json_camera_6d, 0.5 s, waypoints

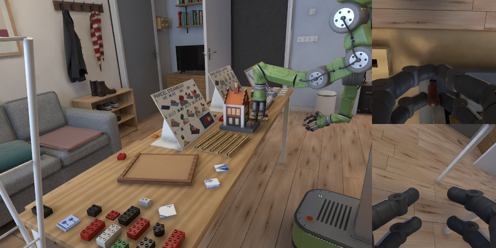R 843 0 1742, -52 18 83, 45 -77 45, 29, tips 18 -23 147, 18 22 147, -18 22 147, -18 -22 147. L 415 -47 1412, 6 94 32, -49 31 -82, 0, tips 18 8 146, 18 -5 146, -18 -12 147, -18 11 147. Base. Camera 1278, -7 -94 -34
{"right": {"position": [0.843, 0.000, 1.742], "rotation": [-0.728, -0.606, -0.319, 0.447, -0.774, 0.449], "gripper": 0.029, "thumb": [0.018, -0.023, 0.147], "index": [0.018, 0.022, 0.147], "middle": [-0.018, 0.022, 0.147], "ring": [-0.018, -0.022, 0.147]}, "left": {"position": [0.415, -0.047, 1.412], "rotation": [0.872, 0.109, -0.476, -0.485, 0.311, -0.817], "gripper": 0.000, "thumb": [0.018, 0.008, 0.146], "index": [0.018, -0.005, 0.146], "middle": [-0.018, -0.012, 0.147], "ring": [-0.018, 0.011, 0.147]}, "base": [0.000, 0.000, 0.000]}

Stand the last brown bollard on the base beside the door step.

{"right": {"position": [0.843, 0.000, 1.742], "rotation": [-0.728, -0.606, -0.319, 0.447, -0.774, 0.449], "gripper": 0.030, "thumb": [0.018, -0.023, 0.147], "index": [0.018, 0.023, 0.147], "middle": [-0.018, 0.023, 0.147], "ring": [-0.018, -0.023, 0.147]}, "left": {"position": [0.415, -0.044, 1.413], "rotation": [0.873, 0.110, -0.476, -0.485, 0.312, -0.817], "gripper": 0.000, "thumb": [0.018, 0.006, 0.145], "index": [0.018, -0.001, 0.145], "middle": [-0.018, -0.007, 0.144], "ring": [-0.018, 0.005, 0.144]}, "base": [0.000, 0.000, 0.000]}
